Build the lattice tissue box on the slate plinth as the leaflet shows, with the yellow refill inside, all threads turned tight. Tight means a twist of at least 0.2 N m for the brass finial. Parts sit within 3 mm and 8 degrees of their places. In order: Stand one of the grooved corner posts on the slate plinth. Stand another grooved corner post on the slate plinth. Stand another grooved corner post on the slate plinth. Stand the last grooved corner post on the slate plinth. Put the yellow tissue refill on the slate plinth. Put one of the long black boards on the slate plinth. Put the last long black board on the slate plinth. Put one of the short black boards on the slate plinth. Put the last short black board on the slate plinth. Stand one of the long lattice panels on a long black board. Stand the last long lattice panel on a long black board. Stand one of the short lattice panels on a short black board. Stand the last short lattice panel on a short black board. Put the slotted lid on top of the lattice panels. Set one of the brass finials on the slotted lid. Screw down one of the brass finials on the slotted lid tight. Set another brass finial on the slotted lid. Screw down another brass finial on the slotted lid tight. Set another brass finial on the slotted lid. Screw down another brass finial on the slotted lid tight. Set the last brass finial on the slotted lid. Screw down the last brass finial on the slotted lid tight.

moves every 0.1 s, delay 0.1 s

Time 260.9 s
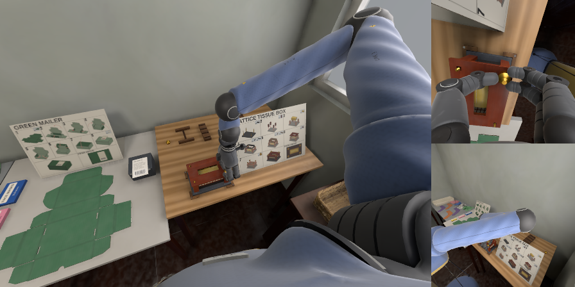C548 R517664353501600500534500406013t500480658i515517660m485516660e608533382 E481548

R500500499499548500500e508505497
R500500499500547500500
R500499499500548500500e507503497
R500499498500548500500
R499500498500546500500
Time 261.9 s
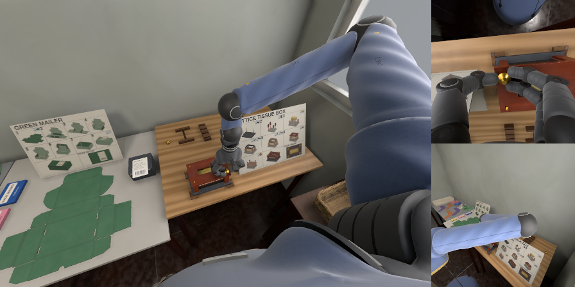C548 R517664353499600500400499491013t500480658i515517660m485516659e612537381 E481548

R499500499500545500500e505504498
R499499499500545500500
R499499499500546500500e506504498
R499499499500544500500
R499499499500528500500
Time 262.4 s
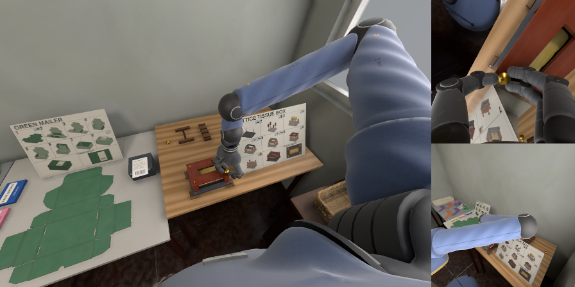C548 R517664353498600501430499571013t500480658i515517659m485516659e613538381 E481548

R499499499500510500500
hold
hold
R500498499t500503499
R500498499500499499500t500501500i500499500m500499500
R500498499t500499500i500501500m500501500e499495500
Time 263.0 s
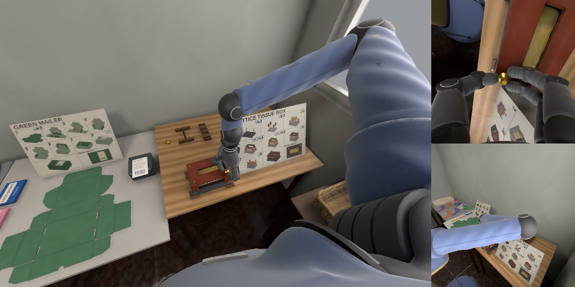C548 R517664352499600501450499587014t500480658i515517660m485516660e613538381 E481548

R500498499500496499500t500498500i500502500m500502500e503498499
R500498499500480500500t500497500i500503500m500503500e505499498
R500498499500463500500t500496500i500504500m500504500
R499497500500455500500t500496500i500506500m500507500
R499499499500454500500e504499498
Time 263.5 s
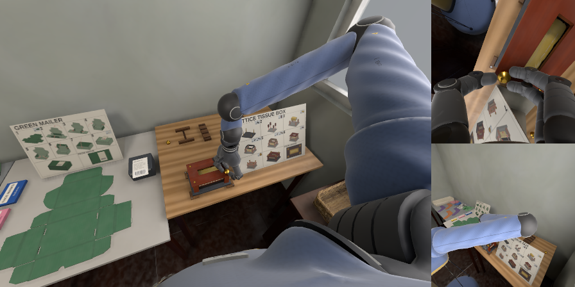C548 R517664352500600501427499568020t500477658i515520660m485519660e611537381 E481548

R499497500500454500500i500503500
R499498500500454500500
R499499500500454500500e503500498
R500499499501454500500
R499498499501455500500e502497499
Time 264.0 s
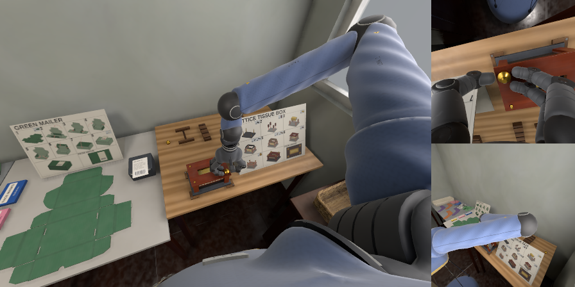C548 R517664353500600500401500485028t500474658i515525660m485525660e612536381 E481548

R498498500500454500500
R498499500500454500500
R498499499501454500500e501499499
R498499499501454500500
R498498498500454500500e501497499
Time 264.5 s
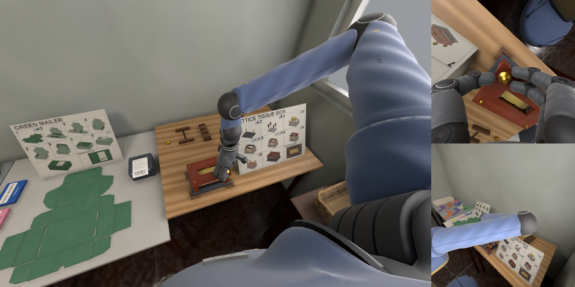C548 R517664353499600500449500414028t500474658i515525660m485525660e611534381 E481548

R499499498500458500500
R499499499501474500500
hold
R499498498500499500500
R499499498
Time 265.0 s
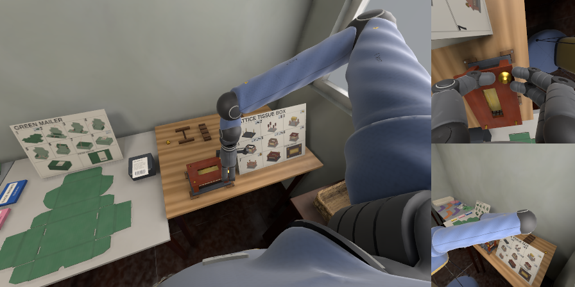C548 R517664353499600501506501400028t500474658i515525660m485525660e610534382 E481548

hold
R499499499500497500500t500502500
R499498499500481500500t500504499i500498499m500498499
R499499498500463500500t500502500i500498500m500498500e501497499
R499499498501455500500t500502499i500498499m500498499
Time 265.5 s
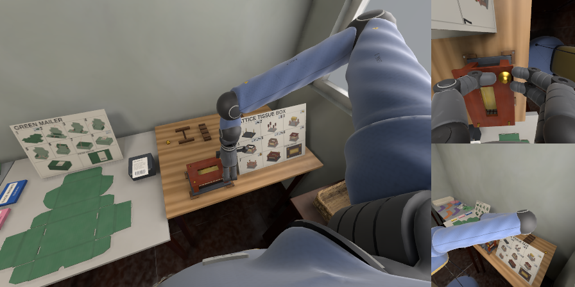C548 R516664353499600500526500403025t500476658i515524660m485524660e610534382 E481548

R499498498501454500500t500504499i500496499m500497499
R499499497500454500500t500506497i500495498m500495498
R499499498500454500500t500505498m500496499e501498499
R499499498501454500500t500496502i500502501m500502501
R499498497501454500500t500494503m500503502
